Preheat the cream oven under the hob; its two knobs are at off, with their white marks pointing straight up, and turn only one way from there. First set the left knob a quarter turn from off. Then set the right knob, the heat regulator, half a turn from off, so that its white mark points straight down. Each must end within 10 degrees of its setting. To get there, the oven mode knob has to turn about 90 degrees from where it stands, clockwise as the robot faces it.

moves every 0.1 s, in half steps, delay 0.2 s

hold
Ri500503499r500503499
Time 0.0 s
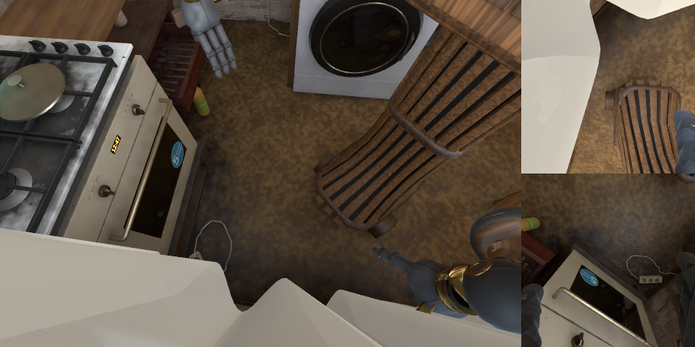C568 R459619386500600500559500419126t500425645i523574647m500574647r477574647e490510447 L563639243500600500442500581126t500576645i523426647m500426647r477426647e631598293

Ri500511495r500511495
Ri500517491r500517491
Ri500519489r500519489
Ri500514491r500514491
Ri500512491r500512491
Ri500509493r500509493
hold
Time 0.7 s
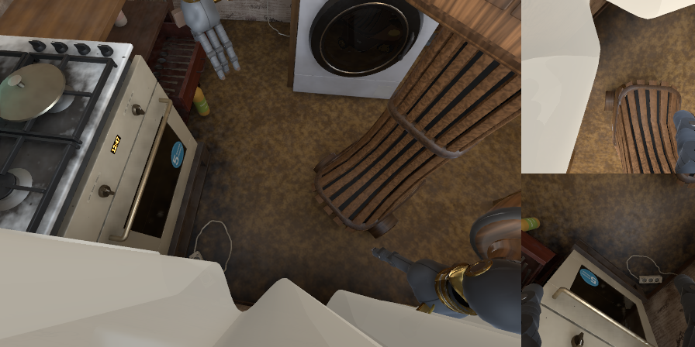C568 R459619386500600500559500419126t500424645i523594636m500574647r477594636e490510447 L563639243500600500442500581126t500576645i523426647m500426647r477426647e631598293

Ri500504497r500504497
R500502500e500504500 L500502500
R500512500e500512500 L500512500e500512500
R500524500e500524500 L500524500e500524500
R500534500e500534500 L500534500e500534500
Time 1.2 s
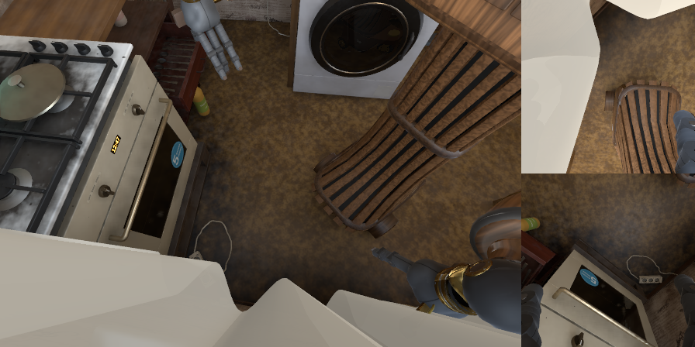C568 R459620386500600500559500419126t500424645i523603629m500574647r477603629e490511447 L563640243500600500442500581126t500576645i523426647m500426647r477426647e631599293

R500542500e476506477 L500542500e502540501
R500552500e452478451 L500550500e502540501
R499548497e470502468 L500548500e502540501
R499540497e498538499 L500542500e500542500
R500538500e505548507 L502536501e500542500
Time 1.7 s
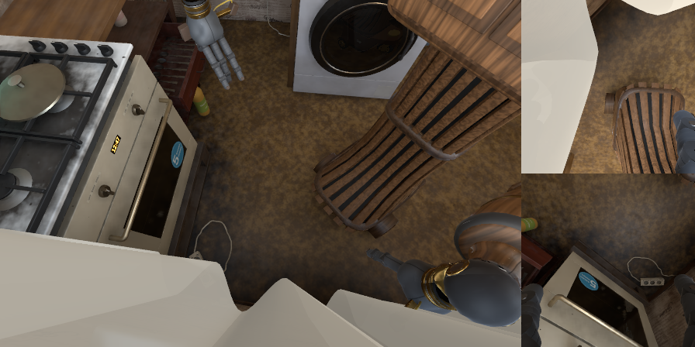C568 R459632386500600500559500419126t500424645i523603629m500574647r477603629e484514441 L563651244500600500442500581126t500576645i523426647m500426647r477426647e631609293

R501542503e498538496 L502540501e500542500
R500540500e500542500 L500540500e500540500
R501538498e502544504 L498540499e500540500
R501540498e498538499 L500540500e500540500
R500540500e498538499 L502540501e500540500
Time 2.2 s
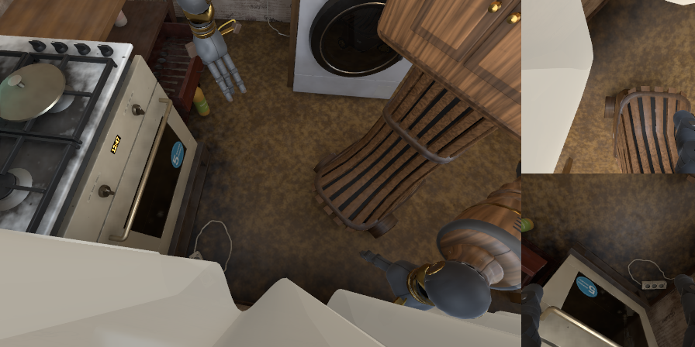C568 R459643386500600500559500419126t500424645i523603629m500574647r477603629e485526441 L563663244500600500442500581126t500576645i523426647m500426647r477426647e631621293

R500538500e502544504 L502538501e500540500
R500540500e500542500 L500540500e500540500
R500540500e500540500 L500540500e500540500
R500538500e504544505 L500538500e500540500
R500538500e504546505 L500538500e500540500
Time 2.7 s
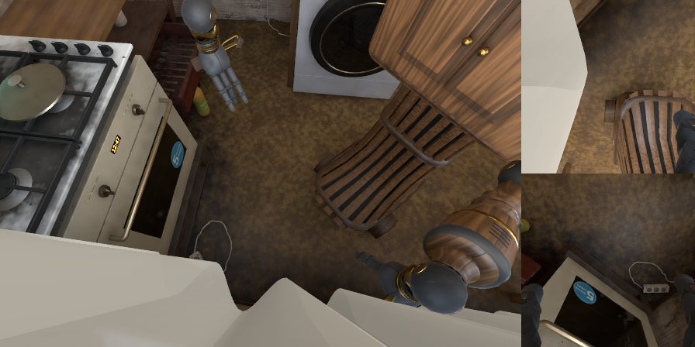C568 R459654386500600500559500419126t500424645i523603629m500574647r477603629e484537441 L563674244500600500442500581126t500576645i523426647m500426647r477426647e631632293

R500536500e508552510 L500536500e498542499
R500530500e539592541 L500528500e498542499
R500520500e538580538 L500518500e498530499
hold
hold
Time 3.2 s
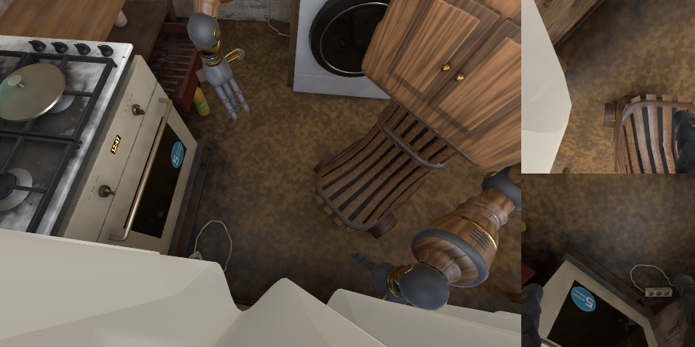C568 R459664385500600500559500419126t500424645i523603629m500574647r477603629e490555447 L563684243500600500442500581126t500576645i523426647m500426647r477426647e631643293

hold
R502500501
hold
R498500499499500502500t500504500m500496500 L502502501
R488504488492498507500t500512500m500488500 L507506504501500498500
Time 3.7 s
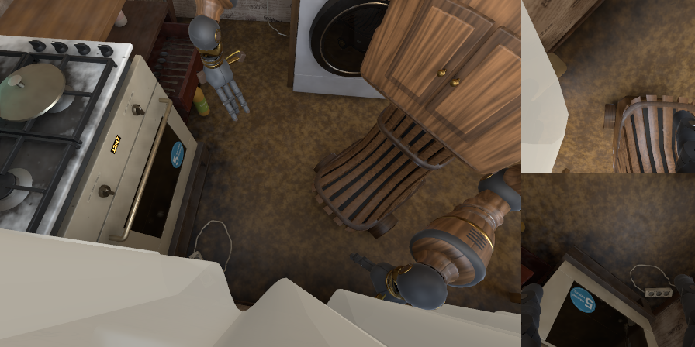C568 R459664386500600500559500419126t500424645i523603629m500574647r477603629e490555447 L563684244500600500442500581126t500576645i523426647m500426647r477426647e631643293

R476508474482498510500e524536519 L516512509502500497500
R462510462471496518500t500510499m500489499e528546519 L527520521503500495500
R450512450464494525500t500508499m500490499e542570522 L538526529504500493500
R445514443460494530500t500507500m500489500 L551532536507500492500
R443514439457496530500t500506500m500488500 L559536542508500491500
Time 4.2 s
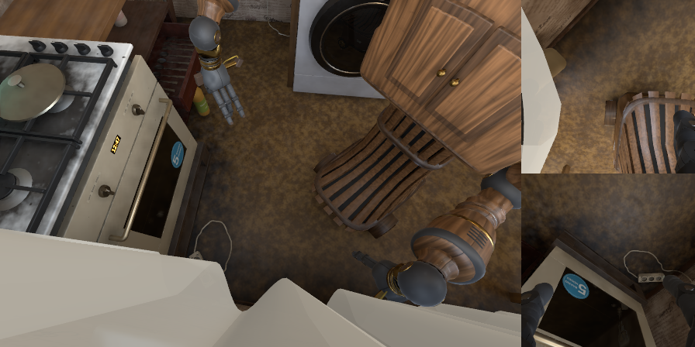C568 R452666379489598484561493421105t500437645i523603629m500560647r477603629e497567452 L567687247503600502442500581126t500576645i523426647m500426647r477426647e635642296

R446512438455496534500t500506500m500487500 L564536545508500491500
R447512439457498538500t500507500m500488500 L565534547509500489500
R451512441459502539500t500508500m500488500 L565530547507500488500
R453510438461504540500t500509500m500488500 L563528546506500490500
R456508437463508543500t500509500m500488500 L557522540508500491500
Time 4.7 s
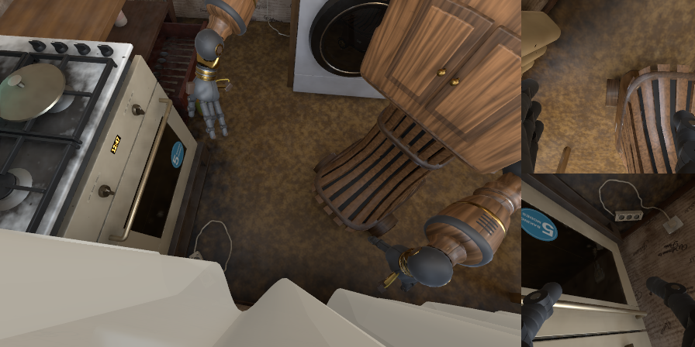C568 R436669361463577447568483428079t500445645i523603629m500542646r477603629e514598450 L584697259513599509442500581126t500576645i523426647m500426647r477426647e648637305

R458506436468512544500t500509500m500488500 L550516534507500492500
R464504439473516542500t500509500m500494500 L536512526504500493500
R466504443478518538500t500509500m500495500 L522508518
R471502446483520534500t500511500m500496500 L511504509501500498500
R474498450486522529500t500511500
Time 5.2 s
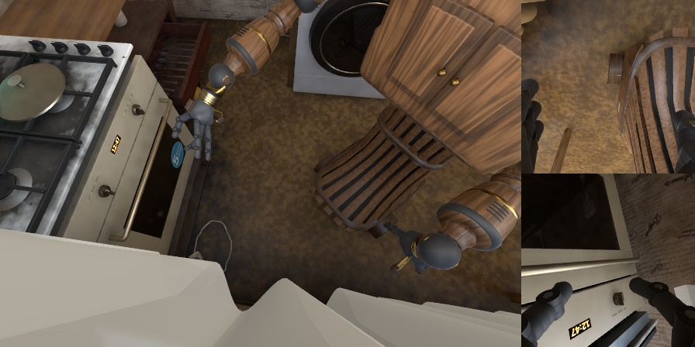C568 R424670344435538435566487426053t500457645i523603629m500528647r477603629e530627429 L598702269520597514442500581126t500576645i523426647m500426647r477426647e655632310

R475496451489524526500t500512500
R475496451490524524500t500503499m500495499
R475494451492526521500t500510497i500497503m500484495r500497503
R474492450495530520500t500503500i500500499m500499500r500500499
R467486437496538519500t500510498i500498502m500490497r500498502
